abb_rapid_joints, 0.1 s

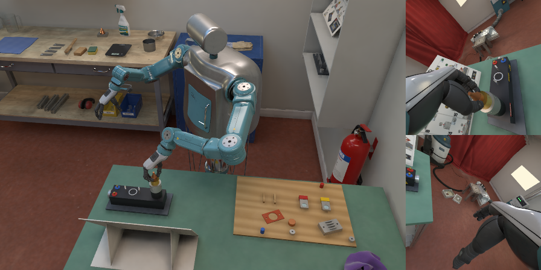R joints 29 47 -16 118 40 -90 31, 472 -315 250, 0 0 -100, 100 0 0, 96, tips 15 -12 123, 21 106 124, 4 106 125. L joints 81 46 -95 116 40 -72 79, 476 175 197, -1 1 -100, -100 1 1, 18, tips 16 -29 124, 24 -62 126, 6 -61 125. Torso joints 449. Base. Camera 866 1157 1283, -43 -64 -64, -83 56 -1
T_ROB_R: MoveAbsJ [29.1,47.1,-15.7,118.4,40.2,-89.8,30.6], vmax, fine, tool0;
T_ROB_R: g_MoveTo 96.0;
T_ROB_R: Set_thumb [15.0,-12.0,123.1];
T_ROB_R: Set_index [21.2,105.6,124.3];
T_ROB_R: Set_middle [4.0,106.3,125.3];
T_ROB_L: MoveAbsJ [80.7,46.4,-95.1,116.2,40.4,-72.3,79.1], vmax, fine, tool0;
T_ROB_L: g_MoveTo 17.7;
T_ROB_L: Set_thumb [15.8,-29.1,124.2];
T_ROB_L: Set_index [24.0,-62.3,126.2];
T_ROB_L: Set_middle [6.4,-61.1,124.8];
Set_torso [448.7];
Set_base [0.0,0.0,0.0];

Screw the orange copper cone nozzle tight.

T_ROB_R: MoveAbsJ [29.1,47.0,-15.7,118.3,40.1,-89.7,30.6], vmax, fine, tool0;
T_ROB_L: MoveAbsJ [83.3,52.3,-97.8,113.1,52.2,-50.6,47.4], vmax, fine, tool0;
T_ROB_L: g_MoveTo 1.4;
T_ROB_L: Set_thumb [16.5,-44.9,119.5];
T_ROB_L: Set_index [22.2,-52.4,122.4];
T_ROB_L: Set_middle [5.6,-55.5,122.2];
